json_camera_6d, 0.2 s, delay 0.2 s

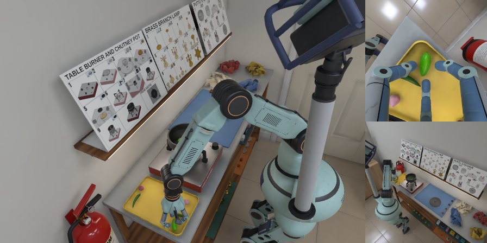R -38 411 989, 0 85 53, -96 -15 24, 38, tips 0 -27 146, 23 13 146, -24 13 147. Base. Camera 1791, -7 -78 -62
{"arm": {"position": [-0.038, 0.411, 0.989], "rotation": [-0.283, 0.512, -0.811, -0.959, -0.148, 0.241], "gripper": 0.038, "thumb": [0.000, -0.027, 0.146], "index": [0.023, 0.013, 0.146], "middle": [-0.024, 0.013, 0.147]}, "base": [0.000, 0.000, 0.000]}

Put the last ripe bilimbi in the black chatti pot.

{"arm": {"position": [-0.038, 0.421, 0.998], "rotation": [-0.278, 0.510, -0.814, -0.961, -0.148, 0.236], "gripper": 0.038, "thumb": [0.000, -0.027, 0.146], "index": [0.024, 0.013, 0.146], "middle": [-0.023, 0.014, 0.146]}, "base": [0.000, 0.000, 0.000]}
